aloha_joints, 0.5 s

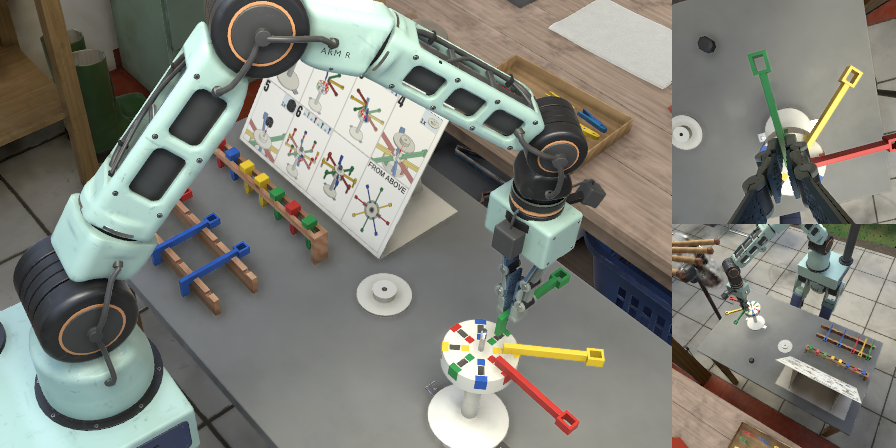R joints 5 34 -23 92 15 57 -36, 521 -190 224, -1 0 -100, 7 -100 0, 6. Torso joints 393. Base. Camera -121 -688 1152, 41 57 -71, 82 -58 0
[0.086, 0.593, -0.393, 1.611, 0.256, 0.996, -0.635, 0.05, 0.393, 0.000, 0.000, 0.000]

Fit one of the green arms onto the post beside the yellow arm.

[0.086, 0.601, -0.390, 1.610, 0.258, 0.989, -0.633, 0.00, 0.393, 0.000, 0.000, 0.000]
